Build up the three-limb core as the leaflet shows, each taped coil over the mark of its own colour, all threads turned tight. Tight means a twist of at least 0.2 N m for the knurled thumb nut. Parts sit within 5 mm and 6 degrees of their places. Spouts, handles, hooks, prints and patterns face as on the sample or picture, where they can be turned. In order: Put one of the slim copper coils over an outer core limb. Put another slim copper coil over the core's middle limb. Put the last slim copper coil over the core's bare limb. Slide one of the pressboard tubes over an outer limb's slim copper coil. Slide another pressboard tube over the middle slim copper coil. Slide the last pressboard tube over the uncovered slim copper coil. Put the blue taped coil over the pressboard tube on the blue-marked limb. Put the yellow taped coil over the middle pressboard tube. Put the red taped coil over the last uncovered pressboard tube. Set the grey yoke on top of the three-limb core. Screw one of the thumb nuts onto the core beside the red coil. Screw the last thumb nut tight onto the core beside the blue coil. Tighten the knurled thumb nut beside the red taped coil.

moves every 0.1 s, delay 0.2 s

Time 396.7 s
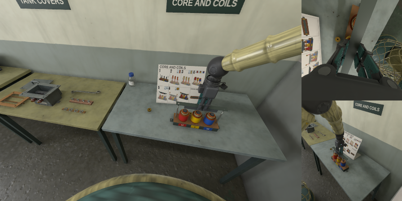C543 R573623365500600500480500402026e624490286

R499500499
R499500499
R499500499
R499500499
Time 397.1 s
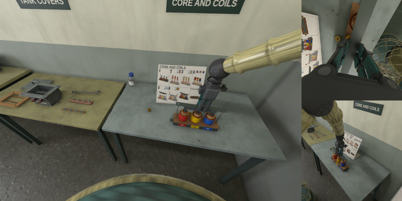C543 R572625365497600501480500402026e626492286

R500500499
R500500500
R499499500
R499499499
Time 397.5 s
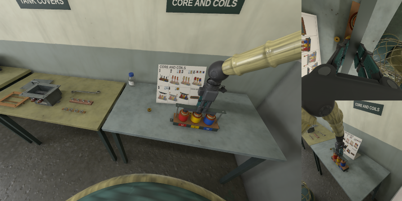C543 R573627365497600501480500402026e625492287

R499499499
R500499499
hold
hold
